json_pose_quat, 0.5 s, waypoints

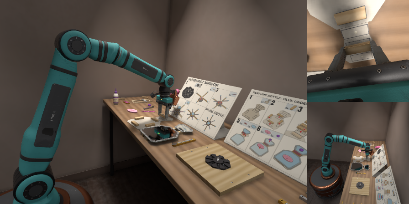R 778 4 31, 0 0 -100, 3 100 0, 59. Base. Camera 68 -783 408, 60 76 -27, 79 -61 6
{"arm": {"position": [0.778, 0.004, 0.031], "rotation": [0.000, -0.016, -1.000, -0.001], "gripper": 0.059}, "base": [0.000, 0.000, 0.000]}

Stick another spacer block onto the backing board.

{"arm": {"position": [0.778, 0.004, 0.018], "gripper": 0.074}}
